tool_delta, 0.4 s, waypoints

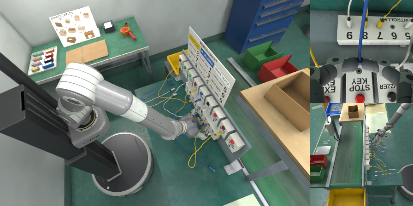R 160 827 373, 67 67 32, -37 -8 93, 5, tips 0 -17 159, 30 94 177, 0 11 161, -30 94 177. Base. Camera 1781, -11 83 54, 99 13 0

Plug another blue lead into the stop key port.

R498500502500500500495t500510494i500497501m500486492r500497501 B500500500
